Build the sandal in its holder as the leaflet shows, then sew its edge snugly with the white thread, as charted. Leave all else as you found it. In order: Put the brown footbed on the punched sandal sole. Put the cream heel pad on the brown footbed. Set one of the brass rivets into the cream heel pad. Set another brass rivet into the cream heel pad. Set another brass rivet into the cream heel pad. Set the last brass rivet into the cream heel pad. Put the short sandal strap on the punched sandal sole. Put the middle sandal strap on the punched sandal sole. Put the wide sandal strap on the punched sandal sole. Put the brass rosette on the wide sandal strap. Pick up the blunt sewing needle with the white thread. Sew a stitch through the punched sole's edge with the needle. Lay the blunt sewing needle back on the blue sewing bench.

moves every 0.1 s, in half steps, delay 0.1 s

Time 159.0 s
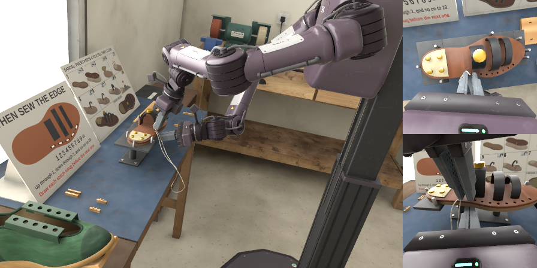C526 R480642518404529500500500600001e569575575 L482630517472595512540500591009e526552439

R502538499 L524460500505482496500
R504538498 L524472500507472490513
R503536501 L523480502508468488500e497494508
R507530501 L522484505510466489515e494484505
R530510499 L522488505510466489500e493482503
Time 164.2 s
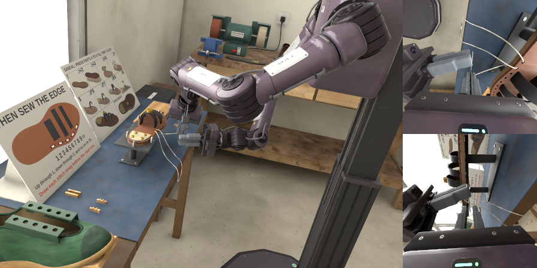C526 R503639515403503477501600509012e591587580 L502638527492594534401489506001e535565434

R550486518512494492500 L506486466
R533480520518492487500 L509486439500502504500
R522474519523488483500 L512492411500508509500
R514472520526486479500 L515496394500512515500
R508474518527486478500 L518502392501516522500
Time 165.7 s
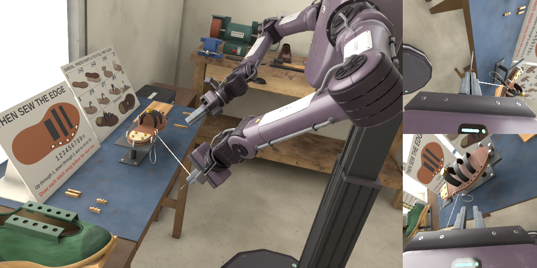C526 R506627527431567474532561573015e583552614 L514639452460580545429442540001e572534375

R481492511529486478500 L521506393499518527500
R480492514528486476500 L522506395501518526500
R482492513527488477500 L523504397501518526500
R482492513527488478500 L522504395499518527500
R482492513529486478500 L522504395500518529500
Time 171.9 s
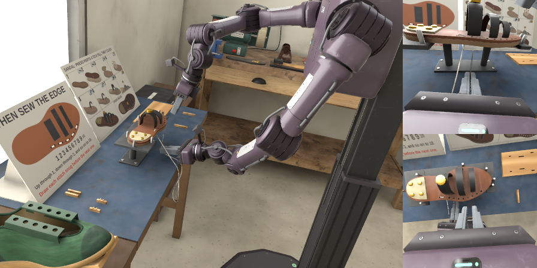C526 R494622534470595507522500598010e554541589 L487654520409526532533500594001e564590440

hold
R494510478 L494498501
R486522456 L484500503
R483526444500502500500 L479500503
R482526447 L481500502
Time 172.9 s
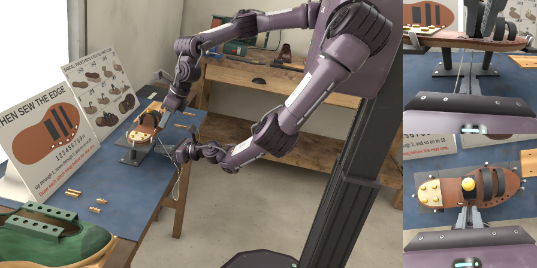C526 R485631520470595507523499597010e549544573 L482654521409525532533500594001e563589443

L503488501
L502488499
L502488499
L502492499
hold
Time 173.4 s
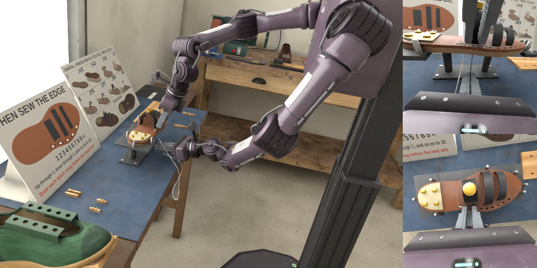C526 R483631520470595507523500597010e548544572 L482651521409525532533500594001e562589441

hold
L501484502
L503472501e483490483
L502468499e483488482
R502498499 L502470499
L501470502
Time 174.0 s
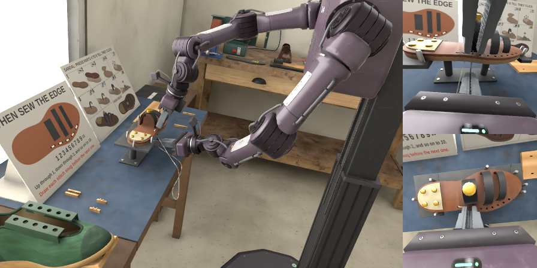C526 R483631520470595507523500597010e549544572 L482647521409525532534500594001e560587438

L502472499
L503482501500502500500
hold
hold
R503498501500500500490
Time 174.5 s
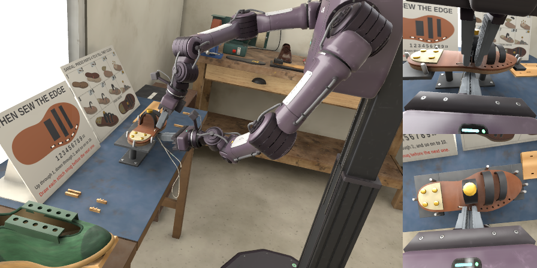C526 R483631520470595507523500597010e548544572 L481642521409525533534500594001e558586435

hold
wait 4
L503498501500500500511
hold
hold
hold
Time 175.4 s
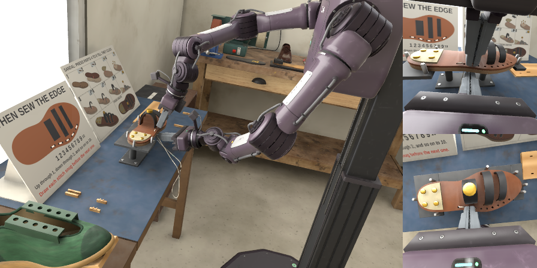C526 R483631520470595507523500597002e548544572 L482642521409525533534500594001e558586435

hold
L502498499
R503494501 L505498497
R503472501 L528490489
R503448501 L552482480500500500503
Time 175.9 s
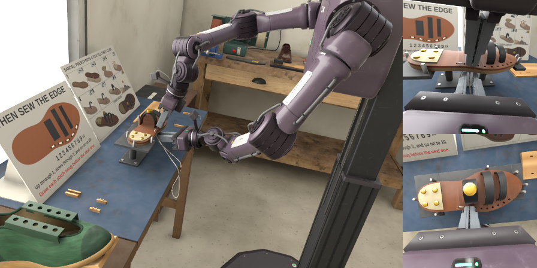C526 R483631520470595507523500597001e548544572 L482642521409525533534500594012e558586434

R503436501 L556478474505506497500
R504438500497500499500 L545478473513514494505
R506456499488504499500 L529478473516522492500
R510478502477506498500 L521476475521526493504
R512490503470508496500 L520476476523526492500
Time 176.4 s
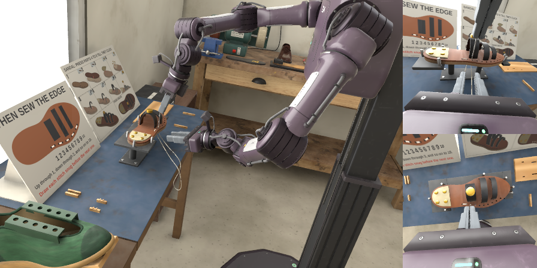C526 R484616520470595504524503597001e548539576 L494636514414526544543491590020e560582419

R512494503466510498500 L520476477522526490505
R514498502465510496500e530516555 L518474481522528490500
R514500502465510496500 L516472486520528491500
R514498502463510497500 L513476494520526491500
R514498502463510497500 L510482502522526490500
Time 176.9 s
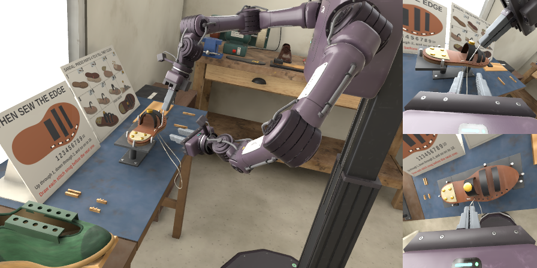C526 R487615520472593477533532589001e556543591 L498630508431522569562469572029e558570401

R512498503465510496500 L508484507522528490500
R512498503465510496500 L507484510522528490500
R512496503463510497500 L507484510522528490500
R512496503464510499500 L506482508522528490500
R514496502466510498500 L507482510522526490500
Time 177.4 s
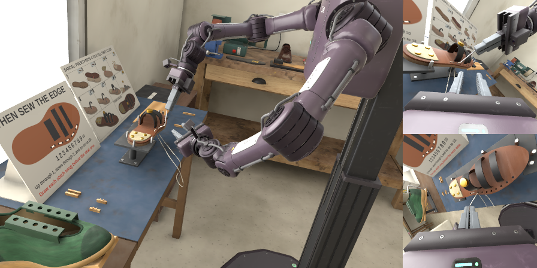C526 R490615521471582450542558570001e568551603 L500625510453511587573450546029e556565398

R514496502465510496500 L508482512522526490500
R512494503463510497500 L508482512522528490500
R511494504463510497500 L506482513522528490500
R511494506465510496500 L505482511522526490500
R513494505465510496500 L507480510522526490500
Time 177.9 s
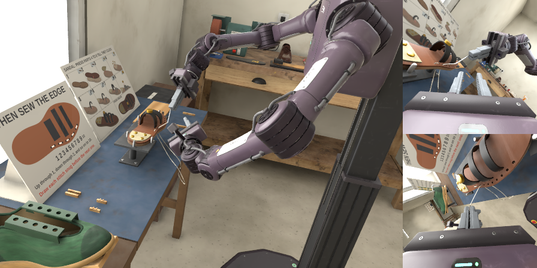C526 R492614522467562428550576542001e580558609 L501621513477495597575435514029e553567403

R512494503463510497500 L507480510522528490500
R511494506464510499500 L507482510520526491500
R511494506466510498500 L504490505513514494500
R511492506465510496500 L503496501
R511492506465510496500
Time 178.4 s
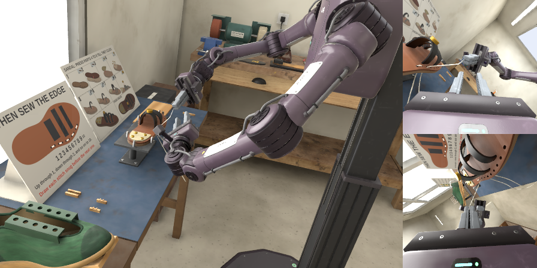C526 R495612523461536415555583511001e590565610 L502617515498479598569429486029e552572411

R511494506468510497500 L500496500501500502500
R508496503479506499500 L488490503
L474484506
L468482506
L472482506
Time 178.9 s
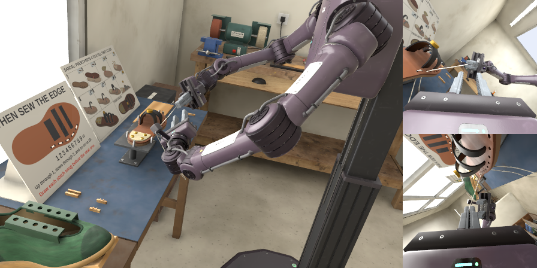C526 R497611524456518412557582488001e597570609 L499615516498478598569429485029e551572412

L484488503
hold
hold
L504498498500500500486
L502498499
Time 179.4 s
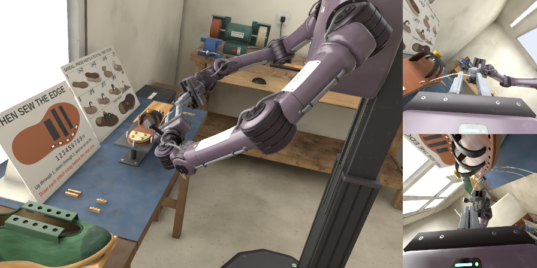C526 R497611524456518412557582488001e597570609 L495613517498478598569429485029e549572414

hold
hold
hold
hold
L502498499500500500485
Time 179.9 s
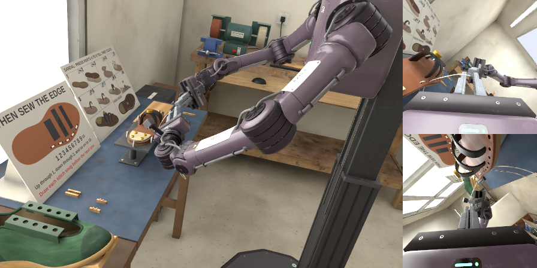C526 R497611524456518412557582489001e597570609 L495613517498478598569429485015e549572414

hold
hold
hold
hold
hold
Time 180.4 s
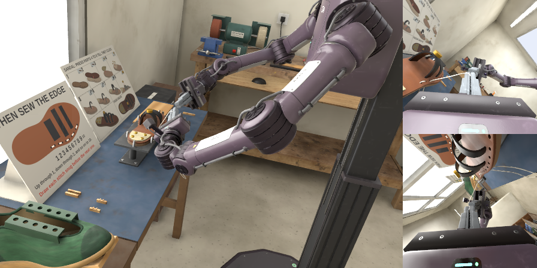C526 R497611524456518412557582488001e597570609 L495613517498478598569429485001e549572414

hold
hold
R503498501500502500511
hold
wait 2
L504498498
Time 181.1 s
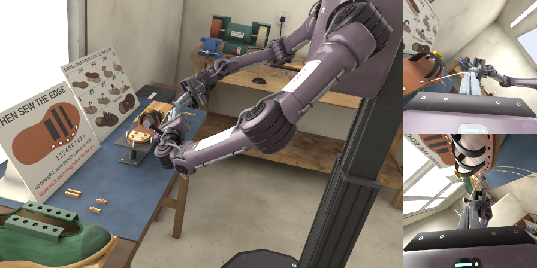C526 R497611524456518412557582488010e597570609 L495613517498478598569429485001e549572414

R515500504 L502498477
R533500509 L499500445
R536504512506500504500 L507502420497498499500
R527510512515500508500 L521502407493496494500
R515514508522502514500 L531504400491496491500
